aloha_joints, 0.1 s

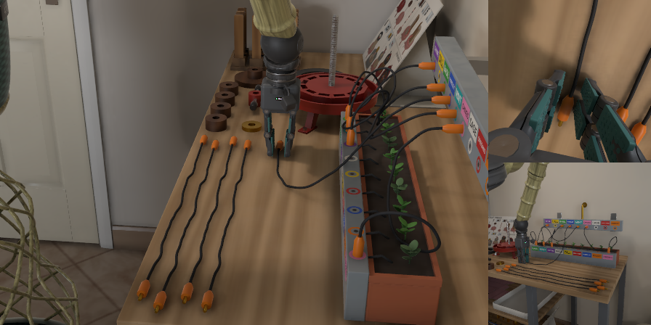R joints 114 1 29 94 -52 -35 -17, 733 20 21, 0 -1 -100, -97 24 0, 24. Torso joints 708. Base. Camera 494 -1295 642, 11 89 -45, 99 -12 0
[1.987, 0.010, 0.500, 1.644, -0.911, -0.603, -0.303, 0.22, 0.708, 0.000, 0.000, 0.000]

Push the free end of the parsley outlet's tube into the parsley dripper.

[1.980, 0.004, 0.496, 1.635, -0.906, -0.598, -0.291, 0.00, 0.708, 0.000, 0.000, 0.000]
